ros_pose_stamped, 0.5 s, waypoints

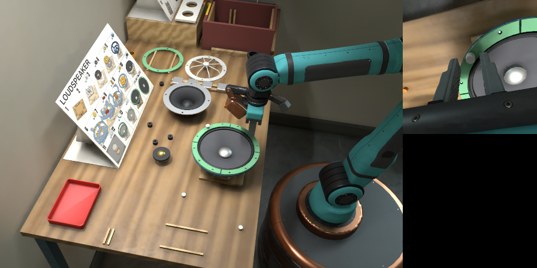R 426 81 946, 0 0 -100, 0 100 0, 28. Base. Camera 448 965 1848, 11 -67 -73, -98 -19 3
pose: {position: {x: 0.4264, y: 0.0815, z: 0.9462}, orientation: {x: -0.001, y: -1.000, z: 0.000, w: 0.000}}
gripper: {position: 0.0279}
base: {forward: 0.0000, left: 0.0000, turn_left: 0.000}

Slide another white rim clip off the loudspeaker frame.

pose: {position: {x: 0.4267, y: 0.0815, z: 0.9324}, orientation: {x: -0.001, y: -1.000, z: 0.000, w: 0.000}}
gripper: {position: 0.0000}
